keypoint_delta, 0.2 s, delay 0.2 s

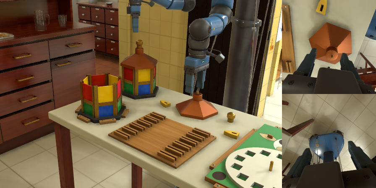R -28 321 1733, 0 100 0, -6 0 100, 94. L 212 435 1141, -1 100 0, 69 0 72, 62. Base. Camera 526, 0 38 93, 100 -1 0

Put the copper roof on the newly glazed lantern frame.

R500500500 L512505501501499502504500499 B500500500
